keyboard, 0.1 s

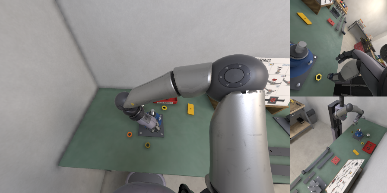R 22 450 200, 1 100 2, 93 0 -36, 45, tips 13 10 105, 20 68 106, 5 68 106, -8 34 56. Base. Head 4 49. Camera 646, 0 75 66, 100 0 0

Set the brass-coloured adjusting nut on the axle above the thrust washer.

> a1 f24 s7 q1 x13 thumb -1 -13 1 index 1 6 0 middle 0 6 1 ring 0 0 1
